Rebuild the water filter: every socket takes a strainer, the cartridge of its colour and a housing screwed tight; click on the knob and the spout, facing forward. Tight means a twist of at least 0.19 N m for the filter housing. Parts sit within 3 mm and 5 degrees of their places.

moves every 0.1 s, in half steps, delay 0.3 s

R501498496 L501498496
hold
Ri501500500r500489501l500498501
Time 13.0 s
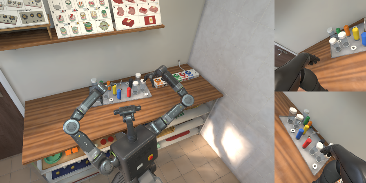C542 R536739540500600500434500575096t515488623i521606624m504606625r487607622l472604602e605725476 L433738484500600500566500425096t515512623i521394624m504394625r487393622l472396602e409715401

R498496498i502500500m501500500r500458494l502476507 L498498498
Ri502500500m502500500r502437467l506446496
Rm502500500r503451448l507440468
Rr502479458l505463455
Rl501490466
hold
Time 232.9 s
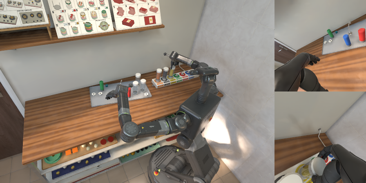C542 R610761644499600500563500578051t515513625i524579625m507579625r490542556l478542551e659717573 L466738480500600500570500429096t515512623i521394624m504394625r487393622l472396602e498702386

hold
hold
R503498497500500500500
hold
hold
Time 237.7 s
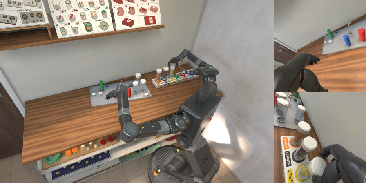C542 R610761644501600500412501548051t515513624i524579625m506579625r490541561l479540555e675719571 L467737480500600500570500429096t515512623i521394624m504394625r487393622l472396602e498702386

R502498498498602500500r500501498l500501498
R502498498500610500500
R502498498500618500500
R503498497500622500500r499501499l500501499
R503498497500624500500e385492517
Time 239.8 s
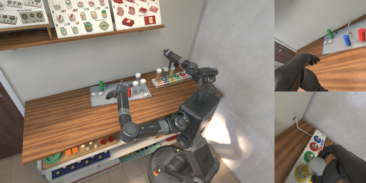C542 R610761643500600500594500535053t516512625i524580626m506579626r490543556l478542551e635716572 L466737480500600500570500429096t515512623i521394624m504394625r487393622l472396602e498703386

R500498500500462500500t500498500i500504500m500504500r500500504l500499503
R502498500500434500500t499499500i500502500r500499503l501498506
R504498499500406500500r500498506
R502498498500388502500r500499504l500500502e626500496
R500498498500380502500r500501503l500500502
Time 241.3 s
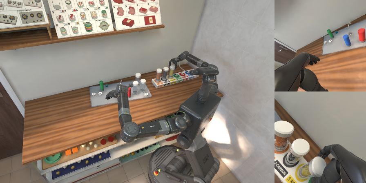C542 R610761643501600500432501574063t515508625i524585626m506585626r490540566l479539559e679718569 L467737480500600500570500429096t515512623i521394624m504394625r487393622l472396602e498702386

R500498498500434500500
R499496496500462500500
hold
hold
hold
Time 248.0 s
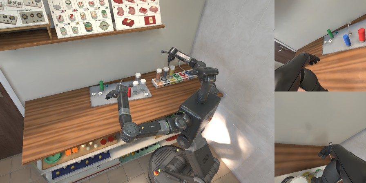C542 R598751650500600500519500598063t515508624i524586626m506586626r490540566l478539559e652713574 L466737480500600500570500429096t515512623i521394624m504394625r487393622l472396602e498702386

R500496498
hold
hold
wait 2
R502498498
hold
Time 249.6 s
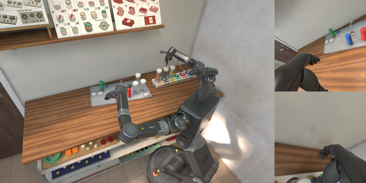C542 R589752650500600499509501600063t515508624i524586626m506586626r490540566l478539559e645713573 L463736476499600499572500430096t515512623i521394624m504394625r487393622l472396602e494702382

B527558538
B525555536
B523550533
B519542528
B515531521
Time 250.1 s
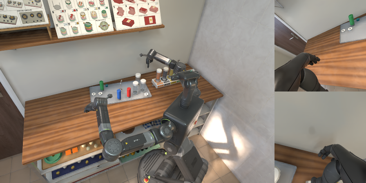C542 R533752632501600500496500600063t515508624i524586626m506586626r490541566l478539559e601713564 L430738444501600500580499440096t515512623i521394624m504394625r487393622l472396602e475702356

B509519513
B504508505
B506507505
R505500503500500502500 B514515512
B523527520
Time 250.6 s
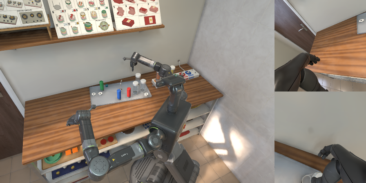C542 R496751615501600500487500599063t515508624i524586626m506586626r490540566l478539559e570713554 L410738419501600500585500448096t515512623i521394624m504394625r487393622l472396602e464702335

B530537527
B536544532
B539548536
R508498502 B540550537
B539548536
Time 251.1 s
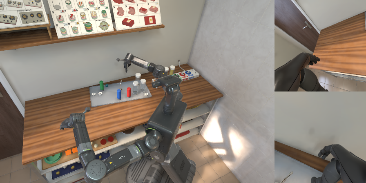C542 R475752608499600499482500598063t515508624i524586626m506586626r490541566l478539559e549713550 L400737407500600499588500452096t515512623i521394624m504394625r487393622l472396602e456702325

B537545534
B532539530
B525532524
B518523517
B510511508
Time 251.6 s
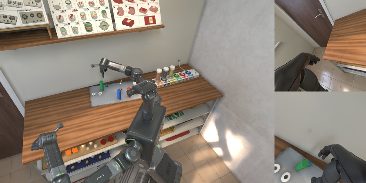C542 R424752585500600500470500595063t515508624i524586626m506586626r490540566l478539559e503713535 L374738377500600500593500463096t515512623i521394624m504394625r487393622l472396602e440702300

hold
hold
hold
hold
hold
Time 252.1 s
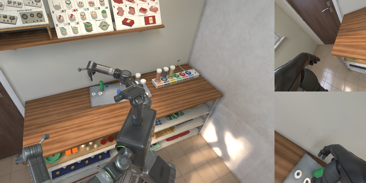C542 R399751569500600500464500593063t515508624i524586626m506586626r490540566l478539559e486713528 L363738358500600500595500469096t515512623i521394624m504394625r487393622l472396602e434702289

hold
hold
hold
hold
hold
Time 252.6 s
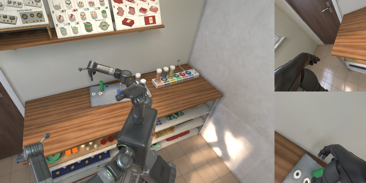C542 R399752570500600500464500593063t515508624i524586626m506586626r490541566l478539559e485713527 L363738359500600500595500469096t515512623i521394624m504394625r487393622l472396602e434702290

R500502498
R501520496
R501544496
R501578496
R499604496
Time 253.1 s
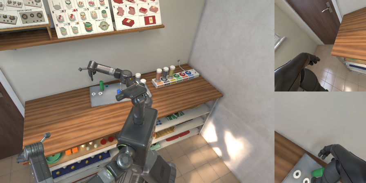C542 R400752570500600500464500593063t515508624i524586626m506586626r490541566l478539559e485714528 L363737359500600500595500469096t515512623i521394624m504394625r487393622l472396602e434702290

R499624494
R497630493e494550492
R499622494e490546490
R499606494e487542487
R499580494
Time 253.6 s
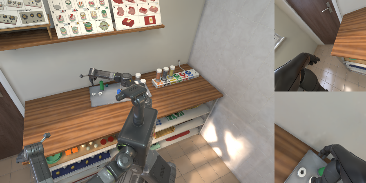C542 R399772569500600500464500593063t515508624i524586626m506586626r490541566l478539559e486723528 L363737359500600500595500469096t515512623i521394624m504394625r487393622l472396602e434702290

R501554496
R502526498
hold
hold
hold
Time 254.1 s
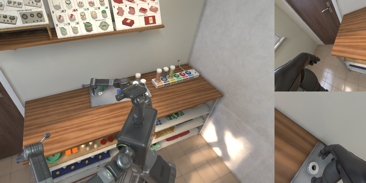C542 R399797568500600500464500593063t515508624i524586626m506586626r490540566l478539559e483732525 L363738359500600500595500469096t515512623i521394624m504394625r487393622l472396602e434702290

hold
R500510500t500503500i500498500m501497500
R502522500t500506500i500496500m501495500
R502528500i500496500m500495500
R502524500i500496500
R502514498t500503500i499498500m500498499
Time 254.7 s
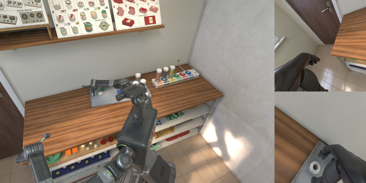C542 R399798568500600500464500593062t515509624i524585626m506585626r490540566l478539559e483733524 L363737359500600500595500469096t515512623i521394624m504394625r487393622l472396602e434702290

Rt500501500i500498500m500499500
Rt500504500i500497500m500497500r500500499
Rt500499500i500499500m500500501r500499500
Rm500501500
Rt500504500i500495500m500495500
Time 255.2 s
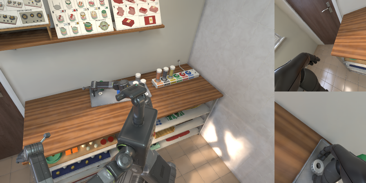C542 R399804568500600500464500593050t515515624i524580626m506579625r490540566l478539559e482736523 L363737359500600500595500469096t515512623i521394624m504394625r487393622l472396602e434702290

Rt500505500
Ri500494500m500494500r500501500
Rt500504500i500494500m500494500
Rt500504500i500494500m500494500
Rt499500500i500494500m500494500
Rt500503499i500497499m500498499
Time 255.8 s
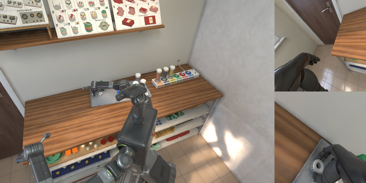C542 R399804568500600500464500593038t515520624i524573626m506573626r490540566l478539559e482736523 L363737359500600500595500469096t515512623i521394624m504394625r487393622l472396602e434702290

Rt501511498i499496499m500497498r500500498l501500499
Rt502519496i499494498m500495497r500500497l501500497
Rt502519496i499492498m500493497r500500497
R502486500500498500500i499490497m500491497r500500497l501500497
R505464503r500500497
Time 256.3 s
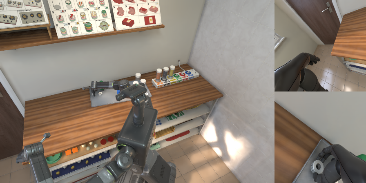C542 R399804568500600500464500593034t515521624i524569626m506569625r490540565l479539558e482736523 L363737359500600500595500469096t515512623i521394624m504394625r487393622l472396602e434702290

R512434509500496500500i498491498r500500497l500501498
R521408515500492500500r500500497l500500498
R534390524500488500500e548448533
R544380532500484500500r500501497l500501498
R558380544500478500500
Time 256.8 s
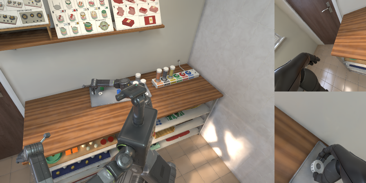C542 R400795569500600500462500592033t515521624i524569625m506569625r490540560l479540554e484733525 L363738359500600500595500469096t515512623i521394624m504394625r487393622l472396602e434702290

R566388552498474500500
R579398561498470500500
R586412565500466500500r499501499l500501499
R587424567500466500500
R582434564500468500500
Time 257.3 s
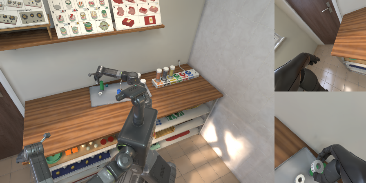C542 R413768580500600500447500585033t515521624i524569625m506569625r490541557l479541552e499722533 L363737359500600500595500469096t515512623i521394624m504394625r487393622l472396602e434702290

R565450549500474500500t501518496m499492498r500502499
R547464535500480500500
R528478521500488500500
R512488509
R504494501
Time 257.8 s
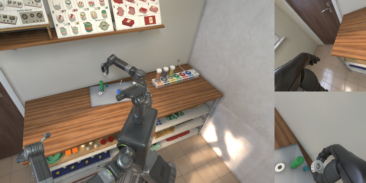C542 R431752595500600500427500568032t515522624i524569625m506569625r490543556l478542551e513717536 L363737359500600500595500469096t515512623i521394624m504394625r487393622l472396602e434702290

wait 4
R501496496
hold
hold
hold
B498498498
B491490491
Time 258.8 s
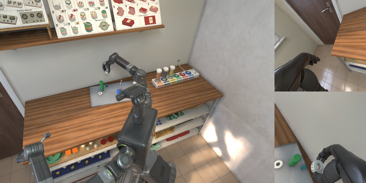C542 R433750597500600500424500565032t515522624i524569625m505569625r490543556l478542551e514716536 L363737359500600500595500469096t515512623i521394624m504394625r487393622l472396602e434702290

B481480482
B472470473
B465462466
B460456462
B457454460
B457455460
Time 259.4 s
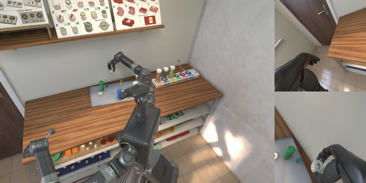C542 R450749604501600500428501569032t515522624i524569625m505569625r490543556l478542551e530716541 L369738370501600500594499465096t515512623i521394624m504394625r487393622l472396602e438702298

B461460463
B467465468
B474473475
B484483485
B493492493
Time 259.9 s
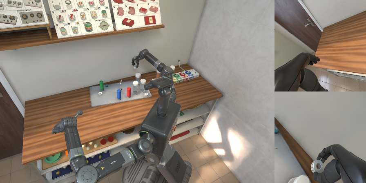C542 R510750626500600499438500579032t515522624i524569625m505569625r490543556l478542551e577716551 L396737406500600500588500452096t515512623i521394624m504394625r487393622l472396602e452702324

R490498498t500517496i499490498m501492498 B496492494
B491482486
B483469476
B476459469
B471450464
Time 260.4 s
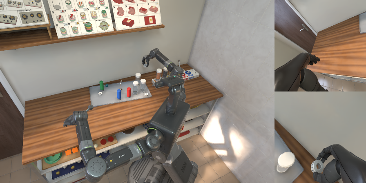C542 R532749631500600500443500582032t515522624i524569626m506569625r490543556l478542551e596716553 L406738417500600500585500447096t515512623i521394624m504394625r487393622l472396602e459702333

B469446460
B469447460
B470449461
B474455466
Rt503517496m499491497 B480463472
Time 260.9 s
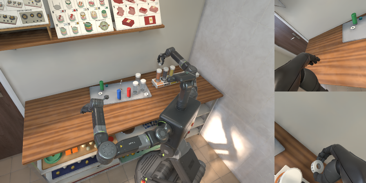C542 R581750645500600499453500588032t514522624i524569626m507569626r490543556l478542551e634716559 L431736447500600500578500437096t515512623i521394624m504394625r487393622l472396602e472702357

B486475481
B493487490
hold
hold
R494498499500500498500
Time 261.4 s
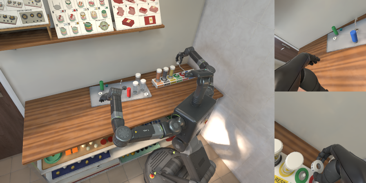C542 R628750652499600499463500593032t515522624i524569626m506569626r490543556l478542551e671716562 L457737473500600500571500429096t515512623i521394624m504394625r487393622l472396602e487702378

hold
hold
hold
hold
hold
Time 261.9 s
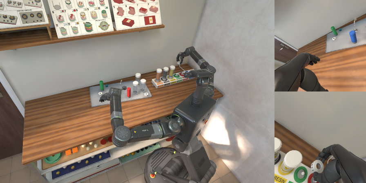C542 R628749652501600500463500593032t515522624i524569626m506569626r490543556l478542551e672716562 L456738474501600500570499429096t515512623i521394624m504394625r487393622l472396602e487702379

R498518498
R500546498
R502580498
R502600498
R502608498
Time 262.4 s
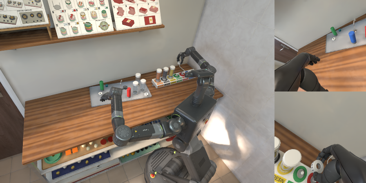C542 R629751652500600500463500593032t515522624i524569626m506569626r490543556l478542551e672717562 L457737474500600500570500429096t515512623i521394624m504394625r487393622l472396602e488702380

R500602498 L500498498
R500580498
R501554496
R501524496
hold
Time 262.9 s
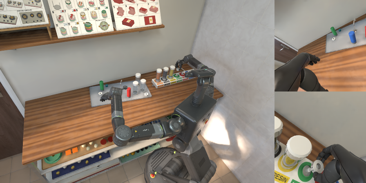C542 R629774652501600500463501593032t515522624i524569626m506569626r490543556l478542551e674724561 L457737474500600500570500429096t515512623i521394624m504394625r487393622l472396602e488702380

R500498498
hold
hold
R500504500
R502512502
R502518502
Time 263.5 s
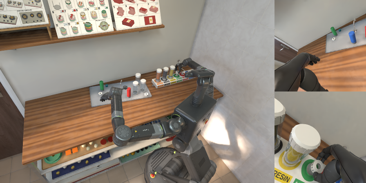C542 R629782652500600500463500593032t515522624i524569626m506569626r490543556l478542551e673727561 L457737474500600500570500429096t515512623i521394624m504394625r487393622l472396602e488702380

R500520500
R498524498
R500528498
R500528498
R500524498e496502499
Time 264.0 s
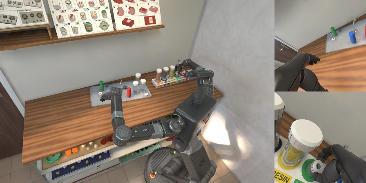C542 R629786653500600500463500593032t515522624i524569626m506569626r490543556l478542551e672728561 L457737474500600500570500429096t515512623i521394624m504394625r487393622l472396602e488702380

R500514498
hold
hold
hold
R501498496500498500500t500509499i499495499m500496499
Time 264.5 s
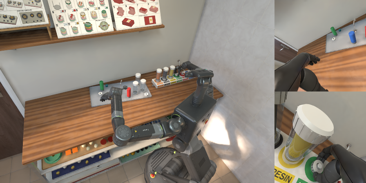C542 R629792653500600500463500593032t515522624i524569626m506569626r490543556l478542551e671729561 L457737474500600500570500429096t515512623i521394624m504394625r487393622l472396602e488702380

R500498498500496500500t500499500i500499500m500499500
R500498498500494500500i500501500m500501500
R498496498500492500500t500499500i500502500m500502500
R498496498500492500500t500499500i500503500m500503500
R498492498500492500500t500498500i500503500m500503500
R500472498t500492500i500509500m500509500r500498503l500499503
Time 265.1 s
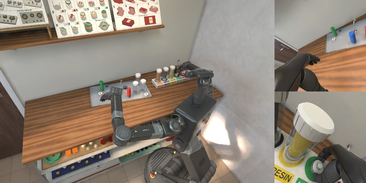C542 R629793653500600500460500592036t515519624i524570626m506570626r490543556l478542551e671730561 L457737474500600500570500429096t515512623i521394624m504394625r487393622l472396602e488702380

R498444498t500494500r500499503
R490408498500504500500t500497500r500498506l501498506
R482382498500508500500r500499504
R470364497500512500500l500500503
R460358497500514500500r500500502l500500502
